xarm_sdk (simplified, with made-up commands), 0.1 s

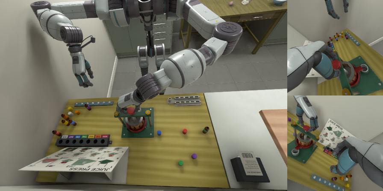R 540 -352 346, -1 0 -100, 100 -2 -1, 40, tips 21 28 153, 34 89 155, 9 88 154. L 710 -105 262, 1 -1 -100, -2 100 -1, 40, tips 22 -30 153, 34 -90 154, 9 -90 155. Base. Camera 1045 54 899, -55 -12 -82, -2 99 -13
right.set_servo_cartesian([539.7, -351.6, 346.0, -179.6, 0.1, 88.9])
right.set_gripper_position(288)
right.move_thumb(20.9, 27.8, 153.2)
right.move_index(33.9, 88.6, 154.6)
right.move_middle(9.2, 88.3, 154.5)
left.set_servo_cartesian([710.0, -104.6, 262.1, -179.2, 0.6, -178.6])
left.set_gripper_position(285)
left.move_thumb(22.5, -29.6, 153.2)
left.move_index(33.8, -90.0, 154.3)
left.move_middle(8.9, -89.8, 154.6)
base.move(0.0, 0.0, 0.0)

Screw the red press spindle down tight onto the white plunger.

right.set_servo_cartesian([538.8, -351.9, 346.0, -179.6, 0.0, 88.9])
right.set_gripper_position(290)
right.move_thumb(21.0, 27.8, 153.3)
right.move_index(34.4, 88.4, 154.2)
left.set_servo_cartesian([708.8, -104.8, 262.1, -179.5, 0.0, -181.1])
left.set_gripper_position(290)
left.move_thumb(21.7, -29.5, 153.0)
left.move_index(33.8, -91.0, 154.3)
left.move_middle(8.9, -90.1, 154.4)
base.move(-0.1, 0.0, 0.0)
